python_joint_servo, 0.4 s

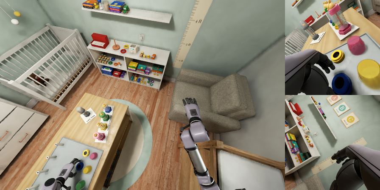R joints -25 12 128 -25 -43 16, 408 -369 1163, 42 -38 -82, 89 2 45, 96, tips 15 -12 123, 26 105 124, 5 106 125, -16 106 122, -40 102 103. L joints -29 42 68 109 -21 -77, 189 543 832, 0 0 -100, -99 16 0, 66, tips 15 -6 125, 24 -87 126, 5 -87 125, -11 -40 66, -27 -38 59. Torso joints 784. Base. Camera 224 -12 1800, 48 -9 -87, -19 -98 0
right.servo_j([-0.436, 0.208, 2.234, -0.440, -0.756, 0.288])
right.gripper.move(0.096)
right.move_thumb(0.015, -0.012, 0.123)
right.move_index(0.026, 0.105, 0.124)
right.move_middle(0.005, 0.106, 0.125)
right.move_ring(-0.016, 0.106, 0.122)
right.move_little(-0.040, 0.102, 0.103)
left.servo_j([-0.504, 0.740, 1.188, 1.897, -0.375, -1.336])
left.gripper.move(0.066)
left.move_thumb(0.015, -0.006, 0.125)
left.move_index(0.024, -0.087, 0.126)
left.move_middle(0.005, -0.087, 0.125)
left.move_ring(-0.011, -0.040, 0.066)
left.move_little(-0.027, -0.038, 0.059)
torso.move(0.784)
base.move(0.000, 0.000, 0.000)

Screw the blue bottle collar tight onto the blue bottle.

right.servo_j([-0.436, 0.208, 2.234, -0.440, -0.756, 0.289])
left.servo_j([-0.400, 0.683, 1.036, 1.939, -0.430, -1.465])
left.gripper.move(0.054)
left.move_thumb(0.015, -0.012, 0.125)
left.move_index(0.024, -0.081, 0.126)
left.move_middle(0.005, -0.079, 0.125)
left.move_ring(-0.011, -0.040, 0.065)
